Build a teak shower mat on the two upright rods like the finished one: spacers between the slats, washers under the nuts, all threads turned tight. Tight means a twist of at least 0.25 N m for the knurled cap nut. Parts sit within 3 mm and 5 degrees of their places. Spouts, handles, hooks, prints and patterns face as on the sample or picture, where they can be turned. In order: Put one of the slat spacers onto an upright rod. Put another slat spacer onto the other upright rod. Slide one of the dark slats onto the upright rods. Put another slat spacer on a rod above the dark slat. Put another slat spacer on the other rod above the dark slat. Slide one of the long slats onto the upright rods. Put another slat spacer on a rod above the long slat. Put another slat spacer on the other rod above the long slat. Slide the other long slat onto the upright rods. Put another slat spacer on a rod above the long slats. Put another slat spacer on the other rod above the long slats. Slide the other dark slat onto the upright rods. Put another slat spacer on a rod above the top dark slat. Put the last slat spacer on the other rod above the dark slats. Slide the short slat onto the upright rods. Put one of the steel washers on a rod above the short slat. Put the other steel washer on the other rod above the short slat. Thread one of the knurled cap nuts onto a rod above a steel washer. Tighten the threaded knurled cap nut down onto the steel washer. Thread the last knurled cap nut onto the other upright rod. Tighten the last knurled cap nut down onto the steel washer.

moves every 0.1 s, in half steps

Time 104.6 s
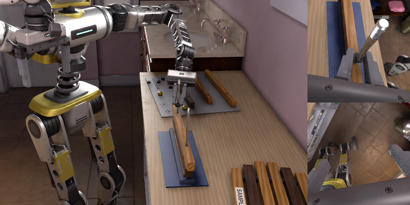C528 R434591454500600500438500421110e363546464 L525657545484571431402500522019e521596650

L500540500
L500524500
L499512502
hold
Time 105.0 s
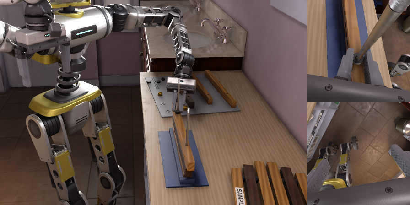C528 R434591454500600500438500421110e363546464 L525663545485570431402500522019e522597649

hold
L500502500502502501515
hold
L500502500500500500500
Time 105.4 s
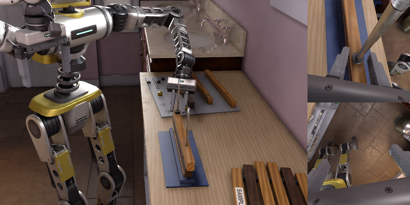C528 R434591454500600500438500421110e363546464 L525664545484571431403500523034e522598648

hold
hold
hold
L504490515500500500493
L508476533
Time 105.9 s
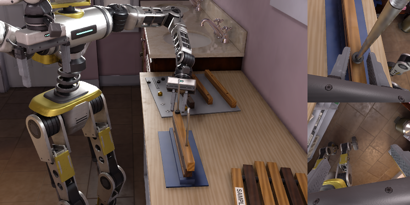C528 R434591454500600500438500421110e363546464 L525663546484571431403500522027e521597649

L509456552500498500500
L508436560
L505420558500496500500
L498410553500494500500
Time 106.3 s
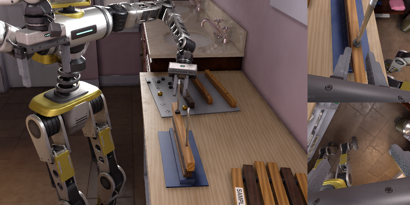C528 R434591454500600500438500421110e363546464 L527650558486571431402500520027e512590661

L494408555500492500500
L494414562500490500500
L494426572499490502500
L496440584499488502500e404486543
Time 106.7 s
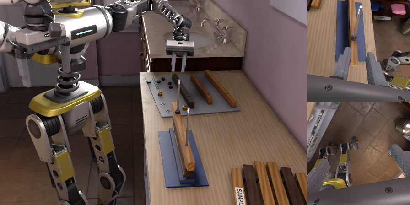C528 R434591454500600500438500421110e363546464 L525631572491571430401500513027e494582672

L496462594500488500500
L497484602500488500500
L497508605500488503500
L500524604500488500500
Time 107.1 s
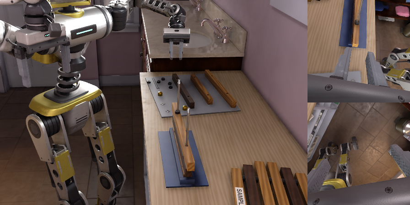C528 R434591454500600500438500421110e363545464 L524627593498571429400500503027e471581679

L501540600500488500500
L500552594502488501500e443512500
L501560590502490501500
L503564587500490500500
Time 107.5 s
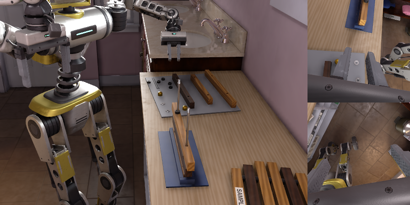C528 R434591454500600500438500421110e363546464 L524637614504570429400500495027e457583679

L503568584500490500500
L503570584503490500500
L503570584503492500500
L501568583500492500500
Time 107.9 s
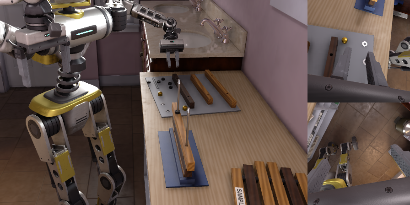C528 R434591454500600500438500421110e363546464 L525652633509571430401500488027e453587679

L501568583500490500500e498536499
L503570584502490501500e504542498
L501568583502490501500
L502566578503492500500
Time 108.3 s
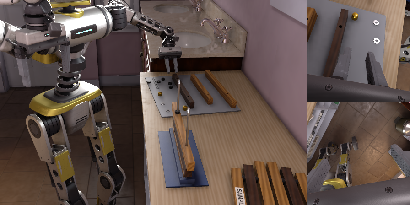C528 R434591454500600500438500421110e363545464 L525665649513570430402500481027e454596679

L502556568503492500500
L501546556502494501500
L502532538500496500500
L501520526501496498500
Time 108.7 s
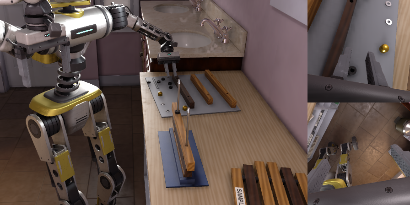C528 R434591454500600500438500421110e363545464 L525678663517570431403500476027e458602678

L501510513
L501504506
hold
hold
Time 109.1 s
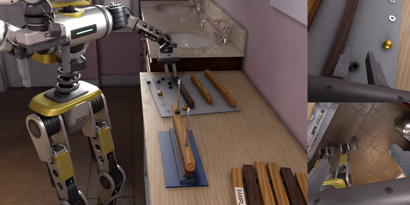C528 R434591454500600500438500421110e363545464 L525679665518571432403500475027e459603678

L500500500
hold
L499504502500500500503
L496518505
L494534508
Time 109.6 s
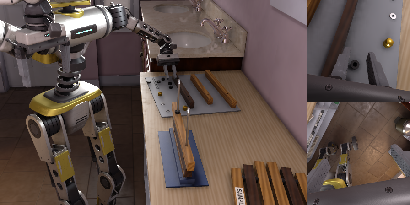C528 R434591454500600500438500421110e363545464 L525681665518571432403500475030e459604678

L497548508
L498554503
L500542500
L500528500
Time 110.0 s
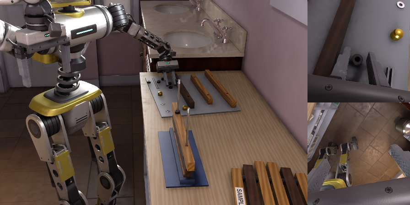C528 R434591454500600500438500421110e363545464 L524691666518570431403500475030e462611676

L500514500
L500506500
hold
hold
hold
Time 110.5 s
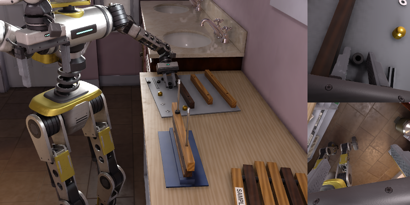C528 R434591454500600500438500421110e363545464 L524693666518571432403500475030e463612675

L500500500500500500484
hold
hold
hold
L500500500500500500493
L500500500500500500504
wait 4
L500480500
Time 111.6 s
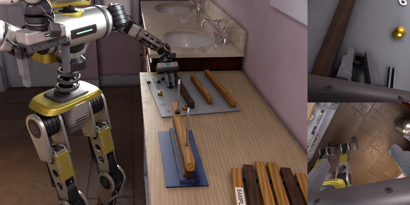C528 R434591454500600500438500421110e363545464 L524693666518571432403500475019e463612675

L501458498
L502434487499502502500
L504422468499504502500
L509432437500508500500
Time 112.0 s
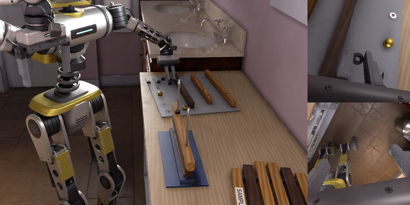C528 R434591454500600500438500421110e363545464 L525680663516571431403500477019e459603678

L515450412498512499500
L517462399498514499500e505482504
L517466396500514500500
L517468396500514500500
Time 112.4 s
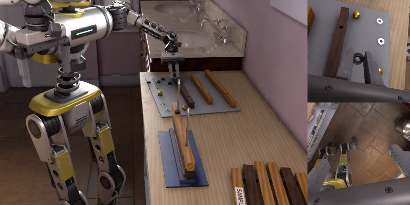C528 R434591454500600500438500421110e363545464 L528670642510571430401500486019e460597679

L517468396500514500500
L517468396497514500500
L517470396499514502500
L517470396500514500500e556496494
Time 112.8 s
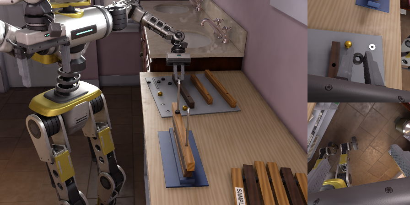C528 R434591454500600500438500421110e363545464 L532664620502571429400500497019e470593679

L516468397500514500500
L517468399498514499500
L516468397500514500500
L515468395500514500500
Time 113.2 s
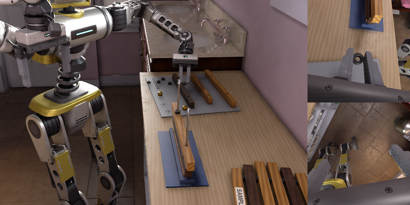C528 R434591454500600500438500421110e363546464 L536657597494571430400500508019e485592676

L513468395500514500500
L511468397498514499500
L511468397498514499500
L510466396498514499500
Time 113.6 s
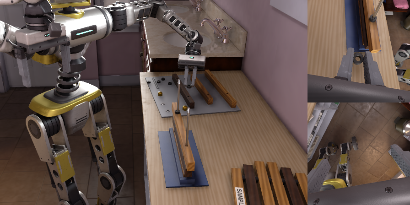C528 R434591454500600500438500421110e363546464 L539650574487571431402500519019e504590667

L504466396500512500500
L501466397500512500500
Re500498500 L501466397500512500500e570480422
L500466396500512500500
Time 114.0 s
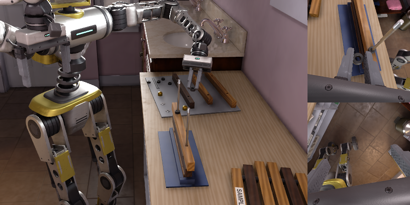C528 R434591454500600500438500421110e363545464 L539643551480571432404499528019e520588652

L497464396498512499500
L494466396498512499500
L493466398500512500500
L489464397500512500500
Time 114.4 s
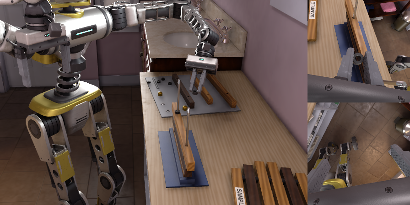C528 R434591454500600500438500421110e363545464 L538636531474571434407500536019e531583632

L486466398500512500500
L486466398498512499500e519480400
L485466402498510499500
L484468417498508499500
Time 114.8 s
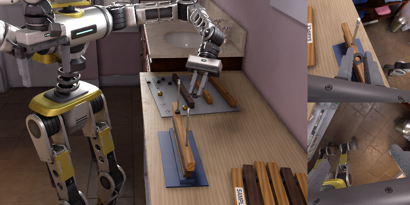C528 R434591454500600500438500421110e363545464 L535627506468571437411500545019e536579610

L485476432500508500500
L490484453
L495490469500502500500
L498494486498502499500
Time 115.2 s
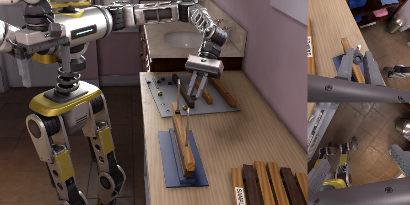C528 R434591454500600500438500421110e363545464 L533623495465571439413500549019e536578599

L499498494
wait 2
L500500500
hold
L498500499
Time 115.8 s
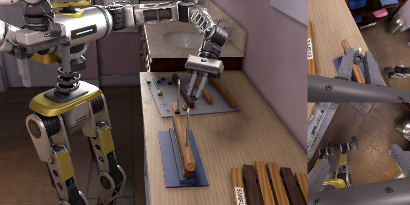C528 R434591454500600500438500421110e363545464 L533623494465571438413500549019e536579598

L489508487
L481514476
L480516473
L485514479
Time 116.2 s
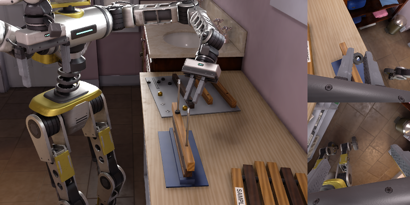C528 R434591454500600500438500421110e363545464 L530625490465571439413500550019e535579594

L491514488
L496514495
L500514500
L500518500
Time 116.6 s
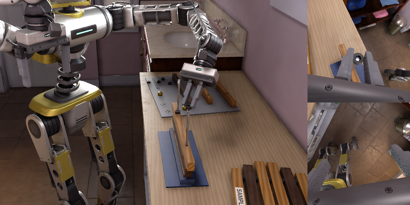C528 R434591454500600500438500421110e363545464 L528628489465571438413500549019e535581593

L500536500
L500552500
L500570500e500532493
L500584500e499536492
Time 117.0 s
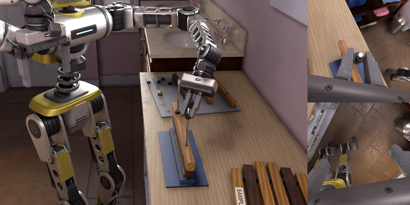C528 R434591454500600500438500421110e363545464 L528639489465571439413500550019e535586592

L500590500
L500586500
L500572500
L500558500
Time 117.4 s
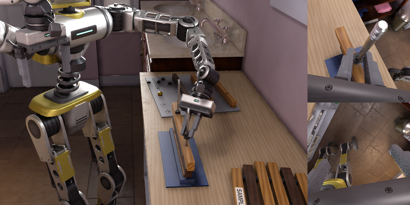C528 R434591454500600500438500421110e363546464 L528657489465571439413500550019e534596590

L500540500
L500526500
L500512500
hold
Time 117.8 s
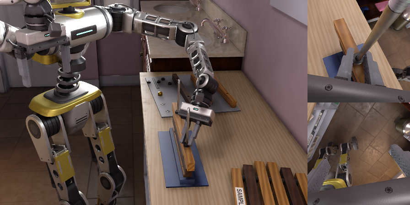C528 R434591454500600500438500421110e363546464 L528663489465571438413500550019e534600589

hold
L500504500502500501515
hold
L500502500
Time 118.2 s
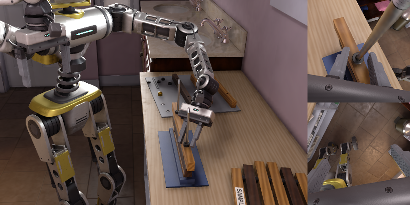C528 R434591454500600500438500421110e363546464 L528664489465571439413500550034e534600588

hold
hold
hold
L508488516500500500503
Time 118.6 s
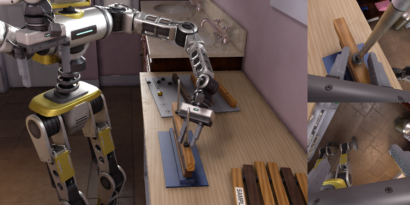C528 R434591454500600500438500421110e363546464 L528664489465571439413500550034e534600588

L519478531
L538474553502494497500
L553478569508486496500
L565490573512478494500
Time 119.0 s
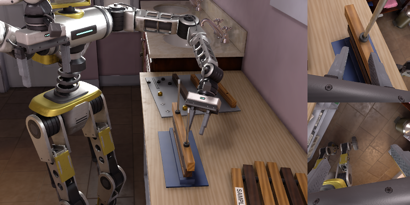C528 R434591454500600500438500421110e363546464 L538658501471574439410500543037e536595599

L572506571515470493500e506466546
L575514570519468494500e502462538
L575514570519466494500
L572514568518466496500
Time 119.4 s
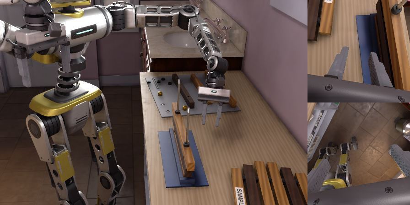C528 R434591454500600500438500421110e363545464 L554661517489582444402500520037e536588608

L567514567518466499500
L565512567518466499500
L560512567517466497500
L557512564516466499500
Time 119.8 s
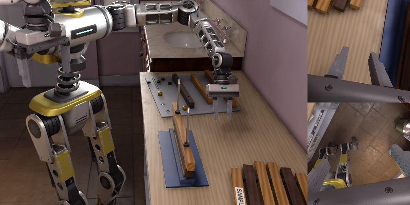C528 R434591454500600500438500421110e363545464 L567664531503589454400500494037e536584613

L554510562516466502500e497496518
L548510560516464502500e497500518
L545510558513464502500e498506516
L540508557512464504500
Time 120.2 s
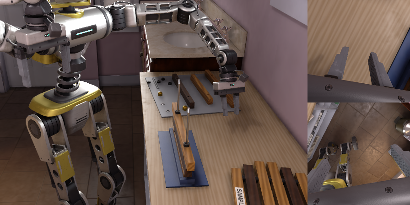C528 R434591454500600500438500421110e363545464 L578666544512593466405500467037e535584617

L537508554512464504500e497504515
L532506551510464503500e497510518
L528508550508462503500e498504513
L524506548506462505500
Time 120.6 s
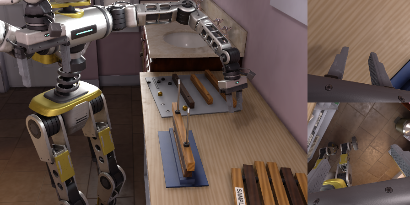C528 R434591454500600500438500421110e363545464 L584668556517596476418500442037e535585620

L521504545506462505500
L515504543505462504500e498502513
L511506543505462504500e496510519
L508504540505462504500e497506515
